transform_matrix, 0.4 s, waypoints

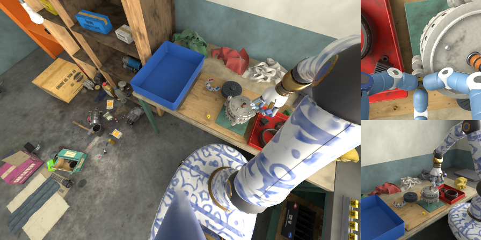R 439 4 139, -2 7 -100, 60 80 5, 9, tips 0 -13 132, 11 6 132, -10 6 132. Base. Camera -8 179 710, 35 19 -91, 48 -88 0
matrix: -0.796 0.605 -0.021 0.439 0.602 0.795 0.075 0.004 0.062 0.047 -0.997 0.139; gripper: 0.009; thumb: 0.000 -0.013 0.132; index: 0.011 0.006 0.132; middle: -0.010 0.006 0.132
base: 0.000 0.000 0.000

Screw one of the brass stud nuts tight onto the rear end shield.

matrix: 0.043 0.999 -0.027 0.438 0.996 -0.040 0.081 0.004 0.079 -0.031 -0.996 0.138; gripper: 0.000; thumb: 0.000 -0.009 0.130; index: 0.005 0.003 0.128; middle: -0.005 0.003 0.128
